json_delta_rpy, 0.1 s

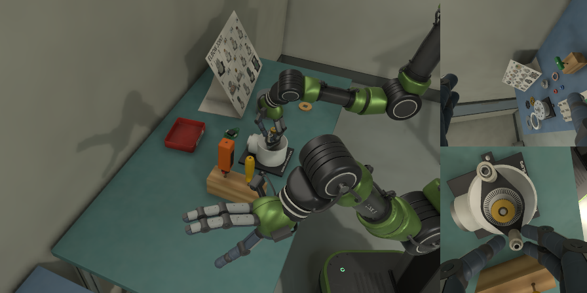R 531 -249 971, -7 5 -100, -77 63 9, 18, tips 0 -18 145, 12 17 146, -12 17 146. L 717 391 1312, 92 25 -32, -31 -8 -95, 126, tips 0 75 145, 12 -74 147, -12 -74 147. Base. Camera 698 749 1888, 0 -72 -70, -100 -1 0

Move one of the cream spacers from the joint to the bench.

{"right": {"grip": 0.09, "index": {"index_x": 0.0, "index_y": -0.9, "index_z": 0.0}, "middle": {"middle_x": 0.0, "middle_y": -1.0, "middle_z": 0.0}}}
